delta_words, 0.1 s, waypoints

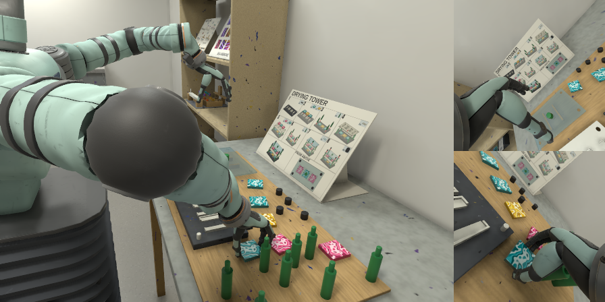R 66 428 503, 0 100 0, 90 0 44, 47, tips 13 8 104, 20 67 105, 5 67 105. L -35 178 886, 0 100 0, -93 0 -37, 81, tips 13 10 103, 18 -89 104, 3 -90 105. Base. Camera 450, 1 37 93, 100 -3 0

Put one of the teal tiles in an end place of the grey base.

R up 5 tipaway 0 close 16t501521497i499492499m500491498 L right 0 tipaway 0 B500500500
